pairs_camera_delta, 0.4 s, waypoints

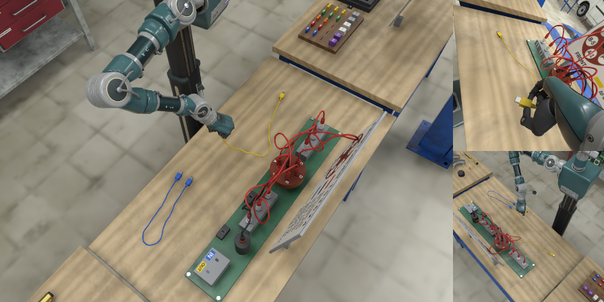R -26 -72 1495, -15 45 88, 98 -2 17, 5, tips 18 32 107, 19 60 109, 6 44 63, -10 42 56, -22 42 51. Base. Camera 2181, -5 -53 -85

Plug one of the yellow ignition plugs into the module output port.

position x=-54 y=+128 z=-79 rotation rx=-22.0 ry=+7.0 rz=+12.5 grip=-5 thumb thumb_x=+2 thumb_y=+18 thumb_z=-10 index index_x=+4 index_y=-19 index_z=-12 middle middle_x=+0 middle_y=+0 middle_z=+0 ring ring_x=+0 ring_y=+0 ring_z=+0 little little_x=+1 little_y=-1 little_z=+0 | base forward=+0 left=+0 turn_left=+0.0
